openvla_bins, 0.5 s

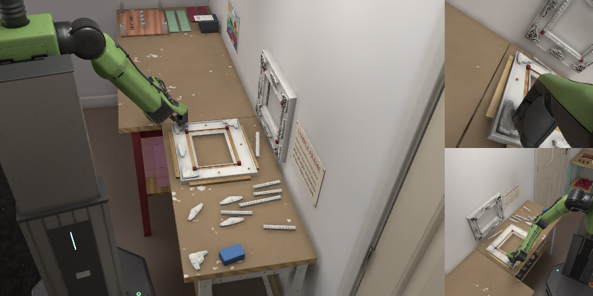R -188 -104 1865, -3 76 65, 100 2 3, 0, tips 21 45 80, 17 48 124, 6 44 75, -10 40 66. Base. Camera 1171, 3 -77 -64

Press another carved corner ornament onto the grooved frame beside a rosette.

130 114 116 129 132 124 0 128 128 128 128 128 128 128 128 128 128 128 128 128 128 128
